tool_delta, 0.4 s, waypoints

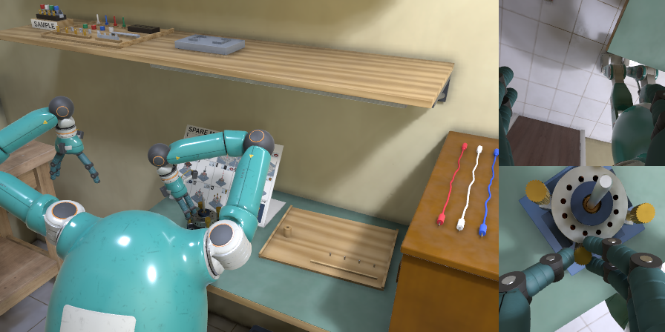R -201 835 1271, 29 95 10, 51 -7 -85, 7, tips 0 -15 144, 12 9 147, -12 10 146. L -564 720 1312, 0 100 0, 98 0 -22, 126, tips 0 75 145, 12 -74 147, -12 -74 147. Camera 1815, 0 46 89, 100 0 0

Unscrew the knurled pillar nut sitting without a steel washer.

R496501500499500388493t500509497i500489495m500493497 L500500500
